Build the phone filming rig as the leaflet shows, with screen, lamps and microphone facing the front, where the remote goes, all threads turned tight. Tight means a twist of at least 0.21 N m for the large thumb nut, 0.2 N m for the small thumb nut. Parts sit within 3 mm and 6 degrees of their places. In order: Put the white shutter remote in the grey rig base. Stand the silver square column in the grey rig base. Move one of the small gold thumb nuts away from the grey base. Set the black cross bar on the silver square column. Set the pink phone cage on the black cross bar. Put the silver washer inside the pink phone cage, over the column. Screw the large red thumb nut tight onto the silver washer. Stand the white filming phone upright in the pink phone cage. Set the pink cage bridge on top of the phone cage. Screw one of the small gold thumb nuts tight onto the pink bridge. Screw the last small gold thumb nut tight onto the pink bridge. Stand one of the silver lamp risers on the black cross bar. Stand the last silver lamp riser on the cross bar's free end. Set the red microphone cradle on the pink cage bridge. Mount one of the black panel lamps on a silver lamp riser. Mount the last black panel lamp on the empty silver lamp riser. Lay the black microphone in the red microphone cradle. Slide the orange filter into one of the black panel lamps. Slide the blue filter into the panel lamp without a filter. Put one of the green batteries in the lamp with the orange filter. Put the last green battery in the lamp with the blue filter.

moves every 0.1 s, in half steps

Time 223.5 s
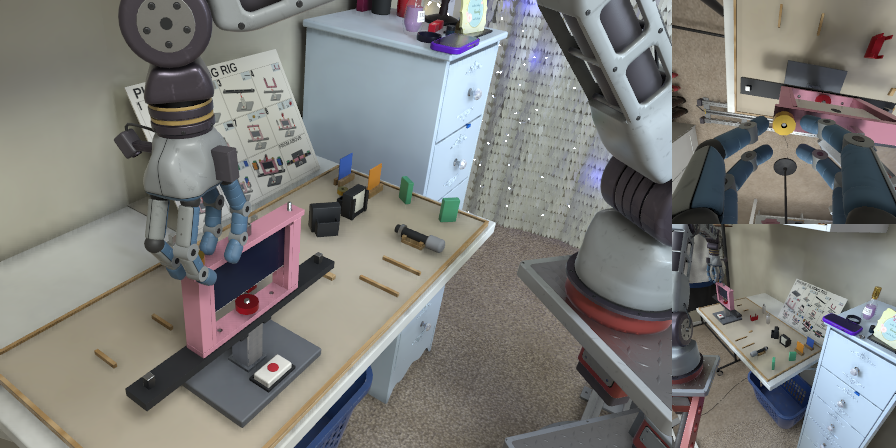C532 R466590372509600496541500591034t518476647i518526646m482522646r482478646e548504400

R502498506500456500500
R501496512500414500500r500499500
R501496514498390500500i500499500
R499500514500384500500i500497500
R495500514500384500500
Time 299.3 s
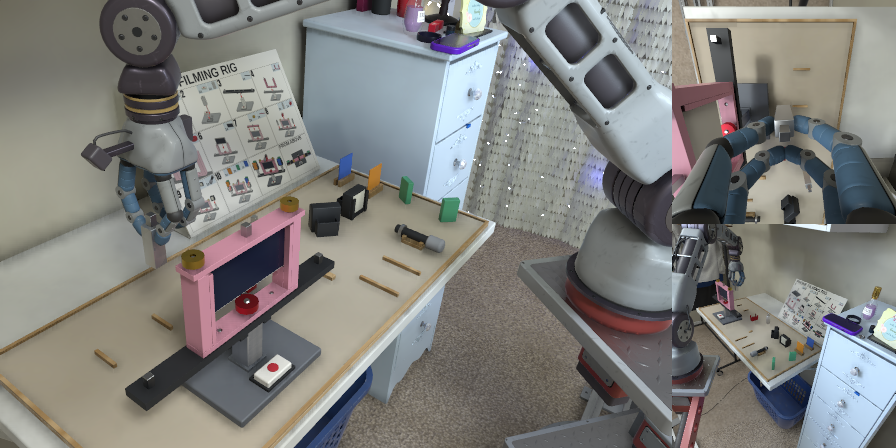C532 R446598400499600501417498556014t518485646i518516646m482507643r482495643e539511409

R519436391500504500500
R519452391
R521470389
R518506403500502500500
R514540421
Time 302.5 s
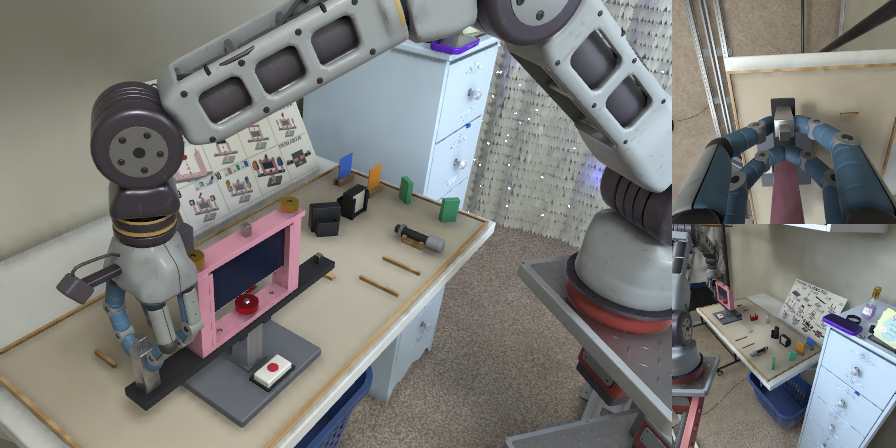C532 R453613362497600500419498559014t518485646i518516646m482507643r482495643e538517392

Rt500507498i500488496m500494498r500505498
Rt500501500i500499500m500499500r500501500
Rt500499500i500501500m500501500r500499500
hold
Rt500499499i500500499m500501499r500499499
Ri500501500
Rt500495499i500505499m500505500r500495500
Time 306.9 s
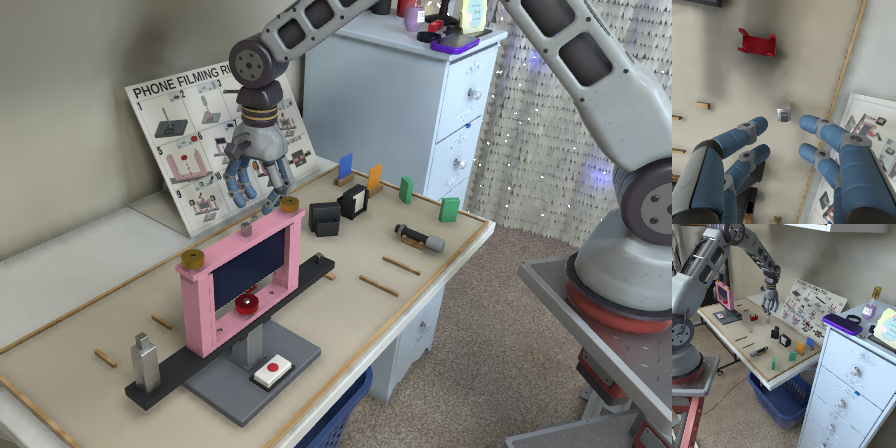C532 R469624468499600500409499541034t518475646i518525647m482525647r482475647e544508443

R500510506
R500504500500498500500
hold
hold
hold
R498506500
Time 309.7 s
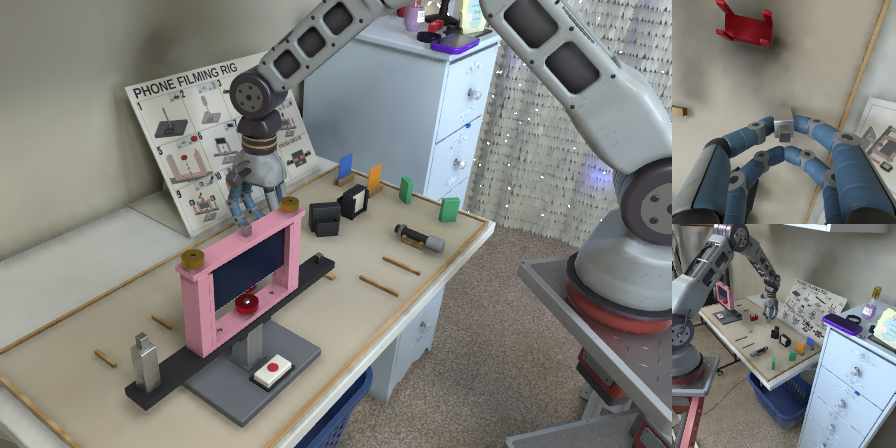C532 R469637468499600500408499539014t518486645i518515646m482505642r482495642e539515445

Ri500465480m500477487r500523487
hold
Rt500522489i500467482m500479488r500521488
Ri500468483m500480488r500520488
R500494500t499521490i500469484m500480489r500520489
R502488498r500519489
R504476494t500521490m500481489
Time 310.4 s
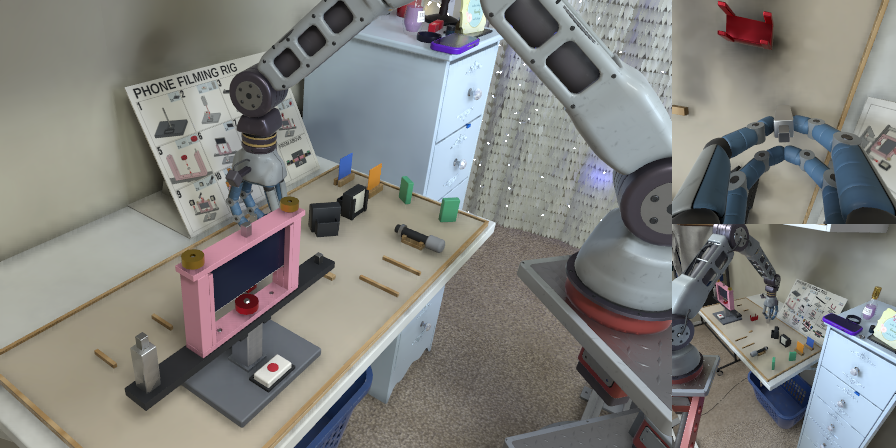C532 R469636468499600500408499539014t518485646i518515646m482505642r482495642e540514445

R511466485500502500500
R520452471500504500500
R531442456502506500500
R547438439502508500500
R558436424500510500500
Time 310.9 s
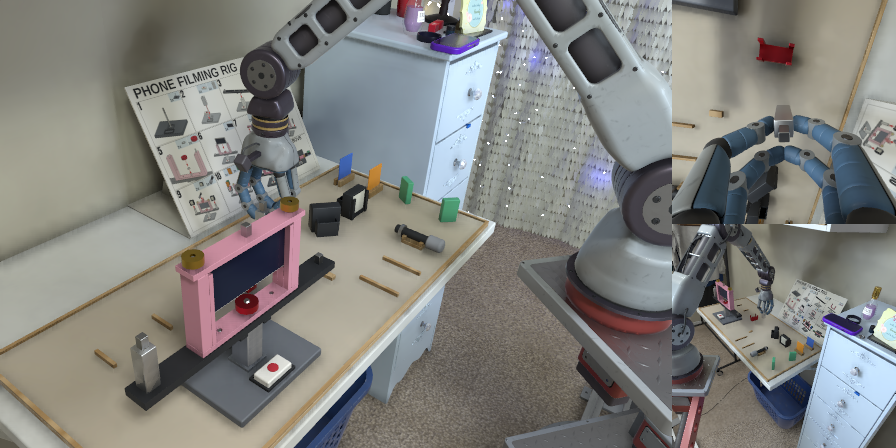C532 R476624459499600501410498543014t518485646i518515646m482505642r482495642e548503439

R565436415500512500500
R567440411500514498500
R567446411500512498500
R563452415500512498500t500520491i501470485m500482490r500518490
R556464426500510500500
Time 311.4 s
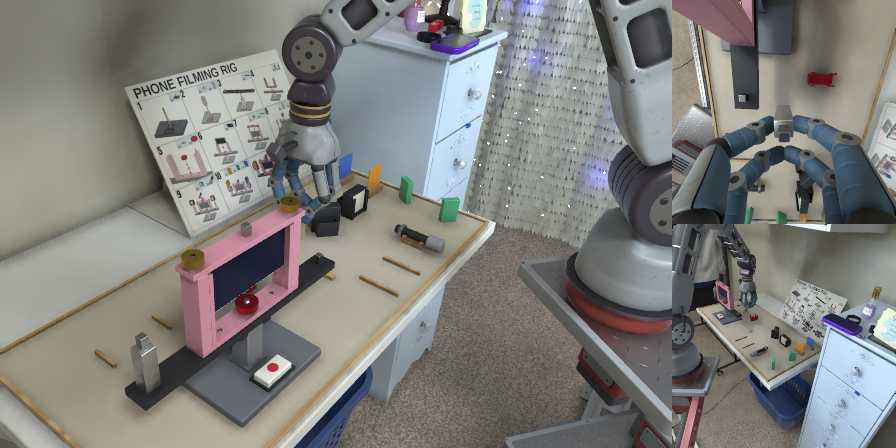C532 R490611440499600502414498551014t518485646i518515646m482505642r482495642e567489426

R547476439500508500500
R533490458498506500500
R520498471
R509506487498502498500
R502504494i501471485r500517490
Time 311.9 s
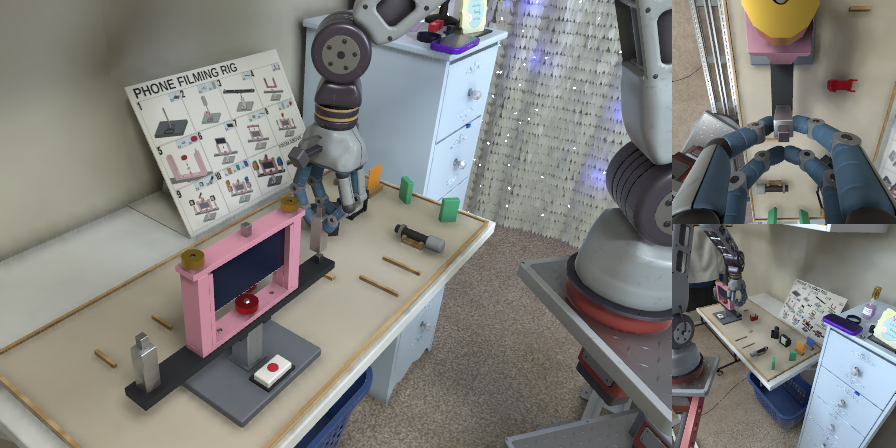C532 R499607428498600501417498556014t518485646i518515646m482505642r482495642e574485422

R500504500t500520491i501471486
Ri501471486m500483491r500517491
Ri501471486
hold
Rt500519491i501472486
R500502500i501472486m500484491r500516491
R500504500500500502500i501473486
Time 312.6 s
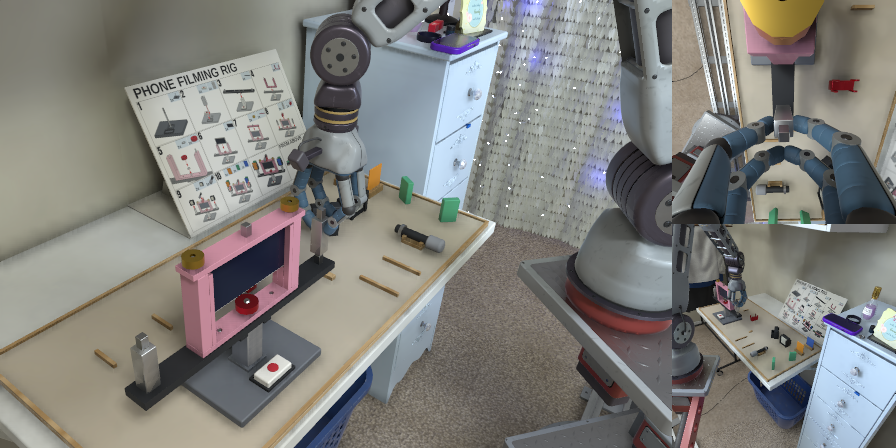C532 R500607427499600501417499556014t518485646i518515646m482505642r482495642e574485422

R498508500i501473486
R498508500i501473486
R500510500i501472486
R502508500i501472486
Ri502472486
Ri502472486
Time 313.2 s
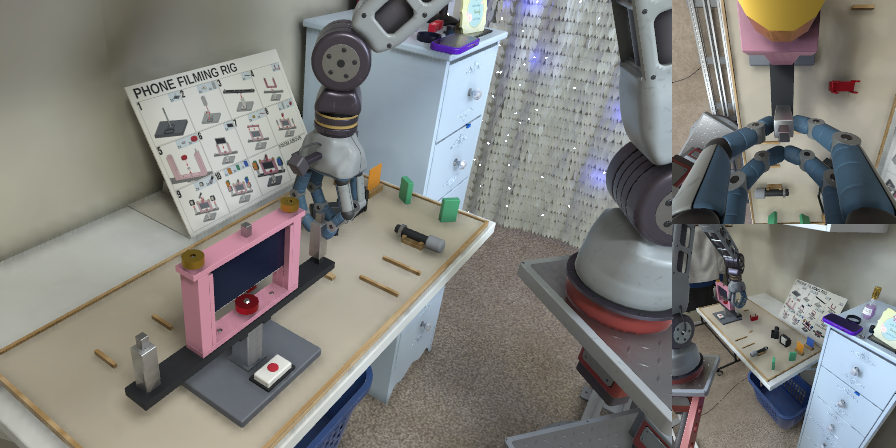C532 R499609427498600501417498556014t518485646i518515646m482505642r482495642e573486422

Ri502472486
Ri502472486
Ri502472486
Ri502472486
R500502500i502472486
R500500500i502472486
R502496500500500500500i502472486
R502494500i502472486
Ri502472486
Ri502472486
Ri502472486
Ri502472486
Ri502472486
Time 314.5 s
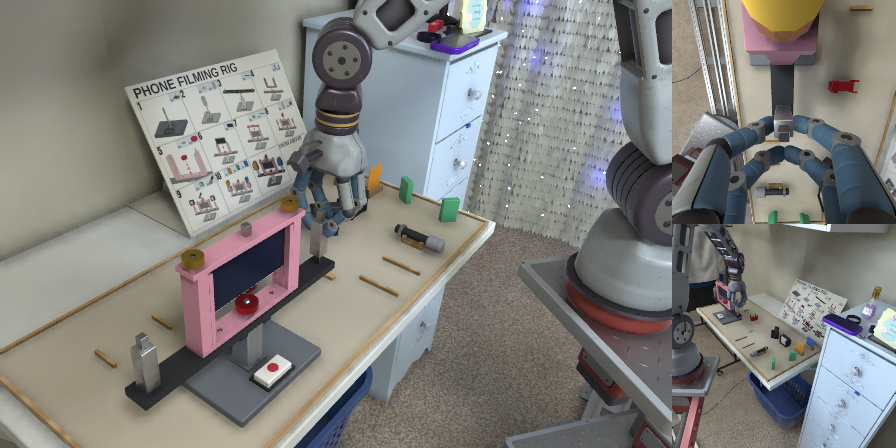C532 R500608427498600501417498556014t518485646i518515646m482505642r482495642e573485422

Ri502472486
Ri502472486
Ri502472486
R502502502i502472486
Ri502472486
Ri502472486
Ri502472486
Ri503472486
Ri503472486
Ri503472486
R500498500i503472486
R500498500502498500500i503472486
Ri503472486
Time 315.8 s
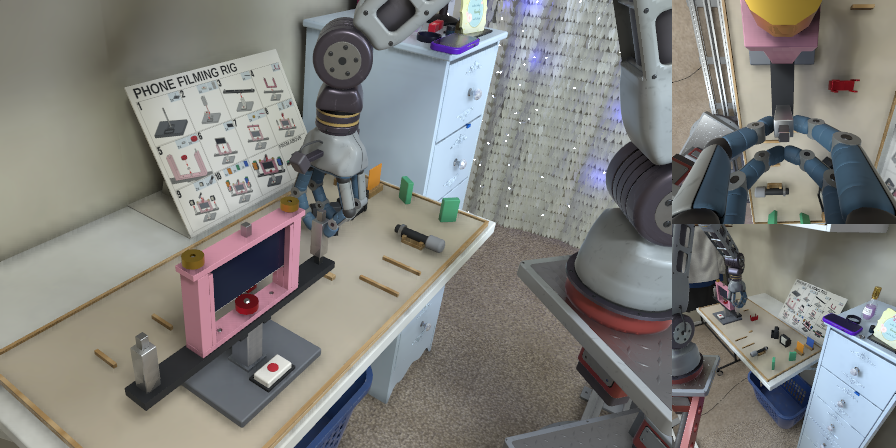C532 R500608428498600501417497556014t518485646i518515646m482505642r482495642e574485422

Ri503472486
Ri503472486
Ri503472486
Ri503472486
Ri503472486
R500500500500502498500i503472486
R500504498i503472486
R500506498i503472486
R502506500498500500500i503472486
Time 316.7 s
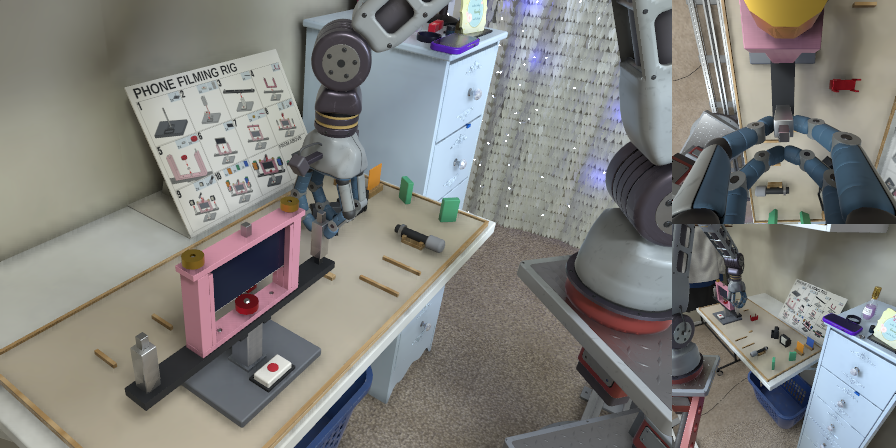C532 R500609427499600502417498556014t518485646i518515646m482505642r482495642e573486422

R500504502i503472486
R500504500i503472486
Ri503472486
Ri503472486
Ri503472486
Ri503472486
Ri503472486
R500502500i504472486
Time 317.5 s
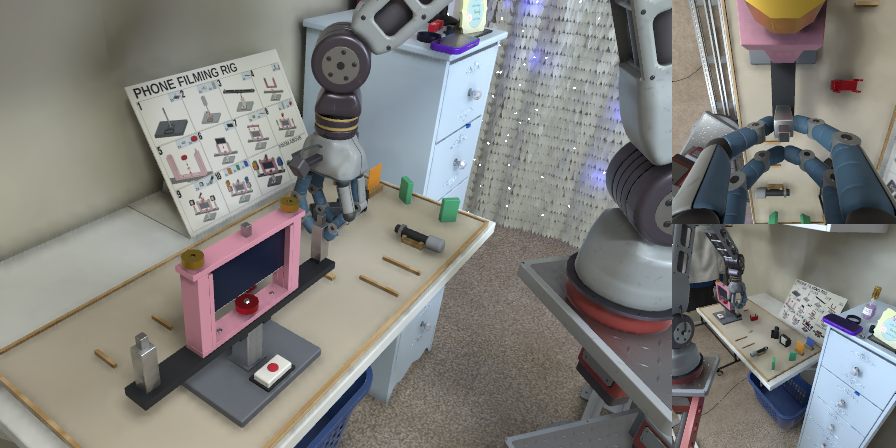C532 R500610427499600501417498556014t518485646i518515646m482505642r482495642e572486422

R500506502i504472486
R498512502i504472486
R498514500500500502500i504472486
R498514500i504472486
R498510500i504472486
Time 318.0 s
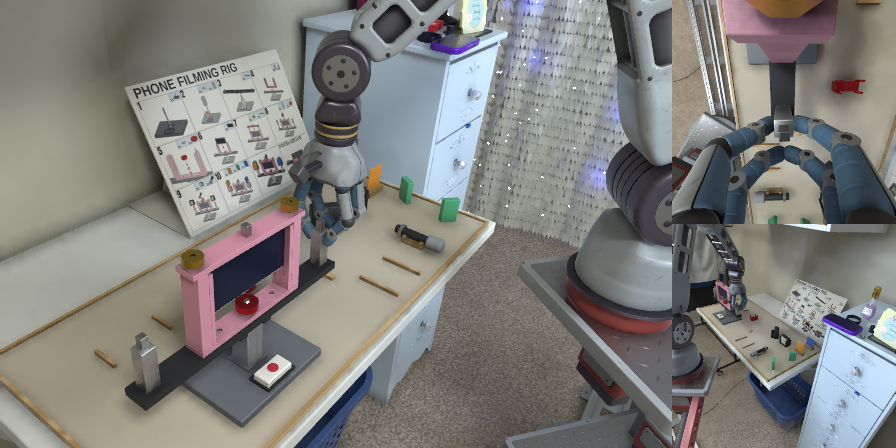C532 R500612427498600501417498556014t518485646i518515646m482505642r482495642e571487422

Ri504472486
Ri504472486
Ri504472485
Ri504472485
Ri504472486
Rt500510496i502485494m500491496r500509496
Rt500501500i500500501m500499500r500501500
Rt500499500i500501500m500501500r500499500
hold
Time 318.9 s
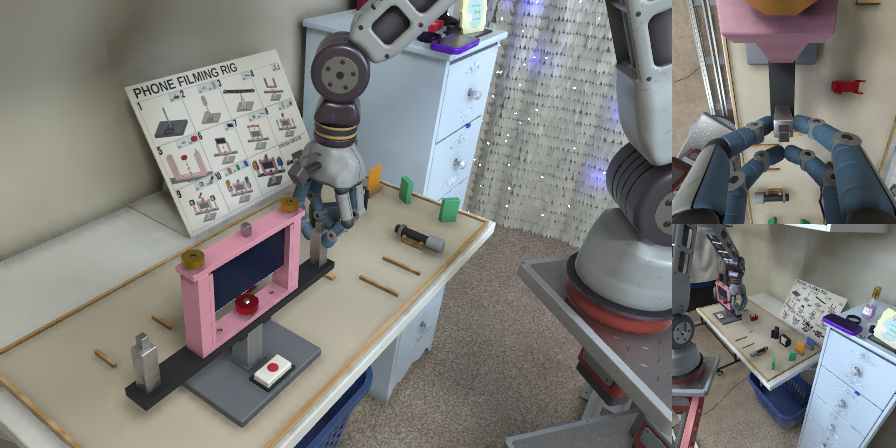C532 R499613428498600501417498556017t518483646i518516647m482507643r482493643e570487423

Rt500500499i500500499m500500499r500500499
Rt500500499i500501500m500501500r500499500
Rt500496500i500505500m500505500r500495500
Rt500491500i500509500m500513502r500487502
Ri500507500m500514503r500486503
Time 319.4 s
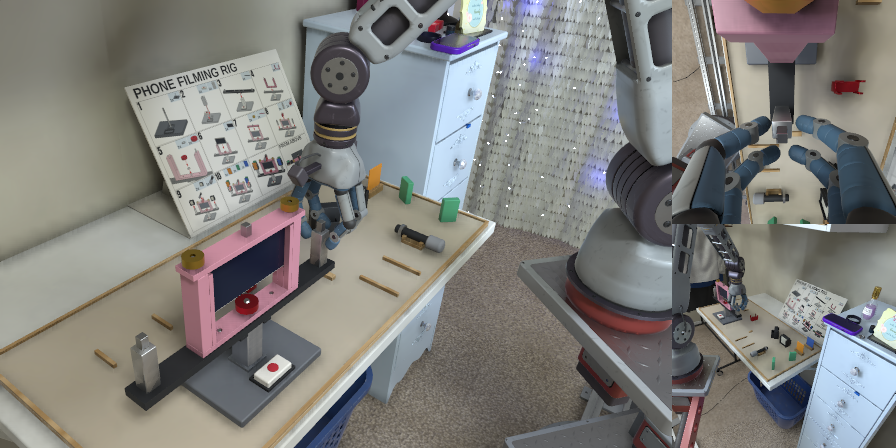C532 R499613428498600501417498556031t518476646i518523646m482515644r482485644e570487423

Rt500496500m500511503r500488503
Rt500500501m500506502
Rm500504501
Rr500498500
hold
Rr500499500
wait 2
R500496500t500497500i500503500m500504500r500496500
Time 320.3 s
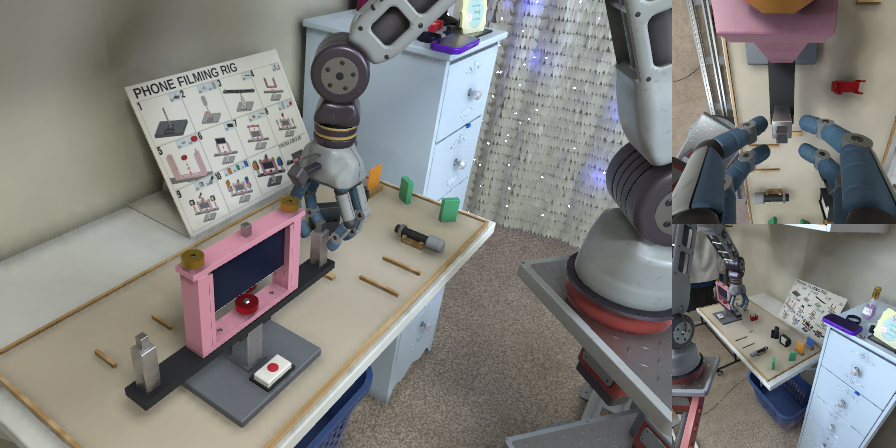C532 R499613428498600501417498556034t518475647i518525647m482525647r482475646e570487423

R500490500t500496500i500504500
R500478500
R500468500500498500500
R496460502500492500500
R490456503500484500500
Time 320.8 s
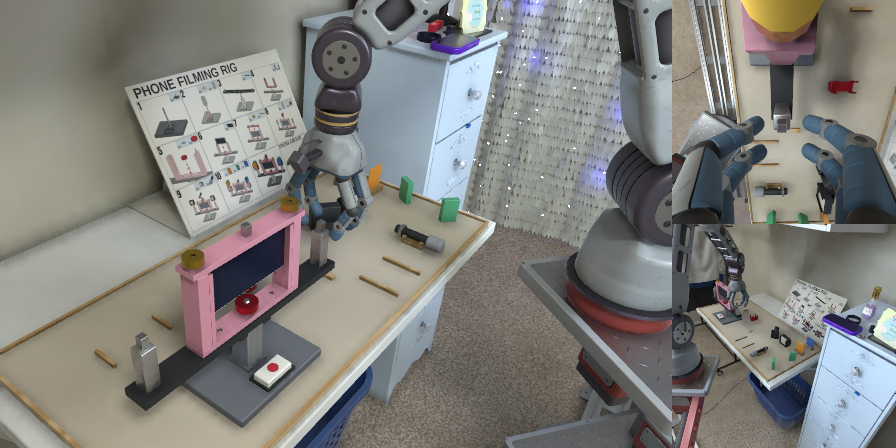C532 R499608428498600501417498555042t518471647i518529647m482529647r482471646e574485422

R477460508500472500500
R465468511500456498500
R451484514500438498500
R443500516500426498500
R436520519500420500500
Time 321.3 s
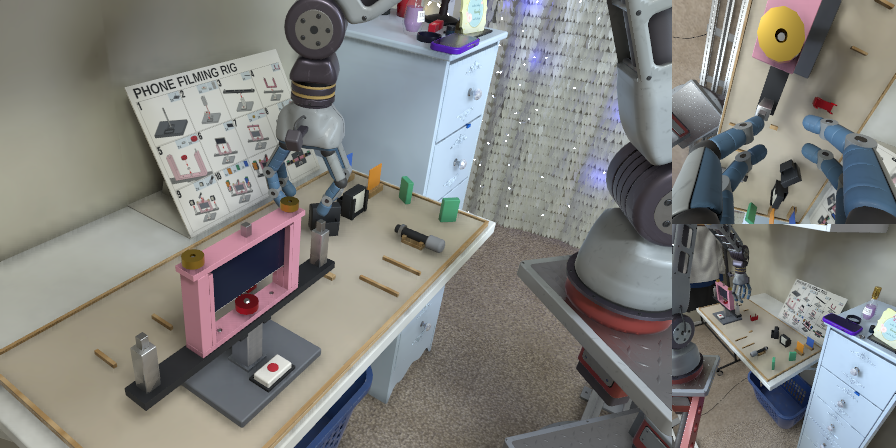C532 R491601430498600501402498522042t518471647i518529647m482529647r482471646e570487424

R434536519500416500500
R434554519500416500500
R436570517502418500500
R440584517502422500500
R447590516500428500500
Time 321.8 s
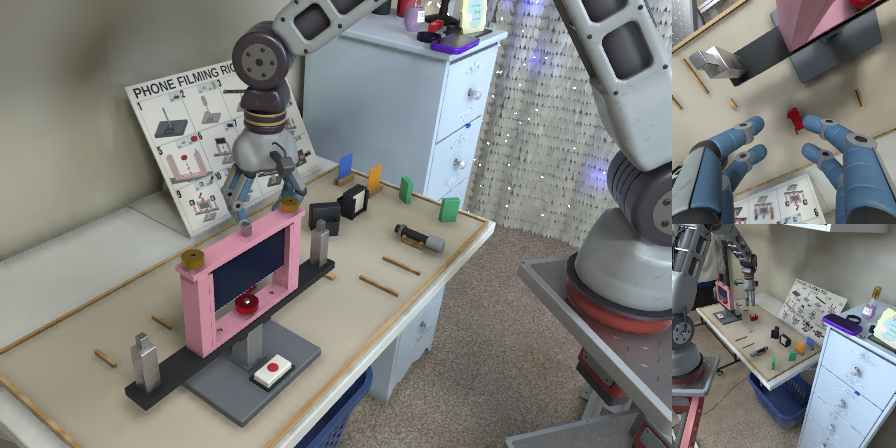C532 R475613435499600501412500452042t518471647i518529647m482529647r482471646e551499427

R455590515500440500500
R465580509500452502500
R475562506500468502500
R486542505500480500500
R492524503
